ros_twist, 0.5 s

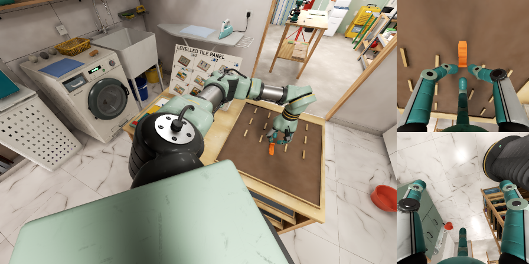R 345 -477 267, 0 0 -100, 0 100 0, 142, tips 0 -82 147, 71 41 147, -71 41 147. L 533 374 65, 0 0 -100, -100 9 0, 23, tips 0 20 147, 16 -10 146, -17 -10 146. Base. Head 71 50. Camera 50 72 643, 21 61 -76, 95 -33 0

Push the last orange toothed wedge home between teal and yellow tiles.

right_twist: {linear: {x: 0.000, y: 0.000, z: 0.000}, angular: {x: 0.00, y: 0.00, z: 0.00}}
right_gripper: {position: 0.142}
right_thumb: {thumb_x: 0.000, thumb_y: 0.000, thumb_z: 0.000}
right_index: {index_x: 0.000, index_y: 0.000, index_z: 0.000}
right_middle: {middle_x: 0.000, middle_y: 0.000, middle_z: 0.000}
left_twist: {linear: {x: 0.000, y: -0.008, z: -0.050}, angular: {x: 0.00, y: 0.00, z: -0.07}}
left_gripper: {position: 0.015}
left_thumb: {thumb_x: 0.000, thumb_y: -0.011, thumb_z: 0.000}
left_index: {index_x: -0.008, index_y: 0.005, index_z: 0.000}
left_middle: {middle_x: 0.008, middle_y: 0.004, middle_z: 0.001}
cmd_vel: {linear: {x: 0.000, y: 0.000}, angular: {z: 0.000}}
head: {pan: 0.00, tilt: 0.00}
